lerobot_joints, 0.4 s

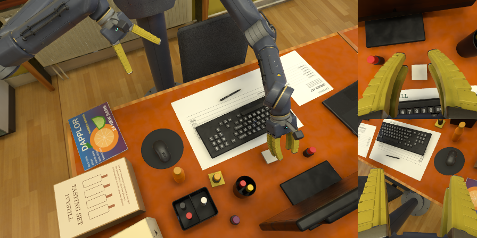R joints 87 46 -65 143 -131 98 48, 449 -102 1179, 41 44 -80, 38 -88 -28, 110. L joints 55 23 -41 66 52 -81 -127, 863 291 919, 62 4 -79, 9 -100 1, 42. Camera 1003 -117 1754, -45 8 -89, 31 95 -7
{"right_j1.pos": 86.8, "right_j2.pos": 46.0, "right_j3.pos": -65.1, "right_j4.pos": 142.7, "right_j5.pos": -131.2, "right_j6.pos": 97.8, "right_j7.pos": 48.4, "right_grip.pos": 100, "left_j1.pos": 55.0, "left_j2.pos": 23.3, "left_j3.pos": -41.0, "left_j4.pos": 65.7, "left_j5.pos": 51.5, "left_j6.pos": -80.7, "left_j7.pos": -126.9, "left_grip.pos": 38}

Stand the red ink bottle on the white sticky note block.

{"right_j1.pos": 86.8, "right_j2.pos": 46.0, "right_j3.pos": -65.1, "right_j4.pos": 142.7, "right_j5.pos": -131.2, "right_j6.pos": 97.8, "right_j7.pos": 48.4, "right_grip.pos": 100, "left_j1.pos": 56.2, "left_j2.pos": 26.5, "left_j3.pos": -38.5, "left_j4.pos": 57.3, "left_j5.pos": 51.7, "left_j6.pos": -77.2, "left_j7.pos": -131.3, "left_grip.pos": 38}
